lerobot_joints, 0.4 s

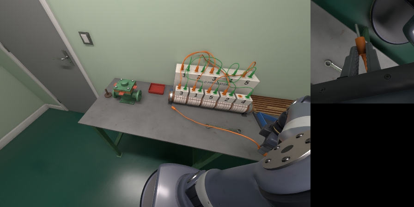R joints 44 1 104 -9 74 -95, 251 -232 1012, -9 -12 -99, -80 61 -1, 15. Torso joints 429. Base. Head 12 48. Camera 17 170 1453, 65 14 -74, 21 -98 0
{"j1.pos": 44.3, "j2.pos": 1.1, "j3.pos": 103.8, "j4.pos": -8.8, "j5.pos": 73.8, "j6.pos": -94.6, "grip.pos": 14, "t1.pos": 429.0, "forward.pos": 0.0, "left.pos": 0.0, "turn_left.pos": 0.0, "pan.pos": 12.0, "tilt.pos": 48.0}

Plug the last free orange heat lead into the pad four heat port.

{"j1.pos": 60.0, "j2.pos": 0.2, "j3.pos": 89.9, "j4.pos": 4.9, "j5.pos": 91.3, "j6.pos": -101.8, "grip.pos": 0, "t1.pos": 429.0, "forward.pos": 0.0, "left.pos": -0.1, "turn_left.pos": 0.0, "pan.pos": 12.0, "tilt.pos": 48.0}
